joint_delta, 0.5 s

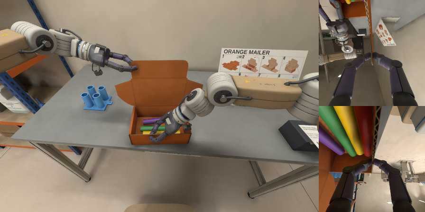R joints 88 20 -96 97 -44 5 -13, 388 29 852, -1 64 -77, -100 -1 1, 0, tips 0 -5 145, 0 8 146. L joints 101 30 -98 57 -29 61 -22, 546 93 1069, 0 -94 -34, 100 0 2, 0, tips 0 7 145, 0 -6 146. Torso joints 429. Base. Head 0 45. Camera 111 1 1300, 70 0 -71, 0 -100 0

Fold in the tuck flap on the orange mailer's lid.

R491494498479508503489500t500525483i500462472 L502485489467506520495500t500474484i500538472
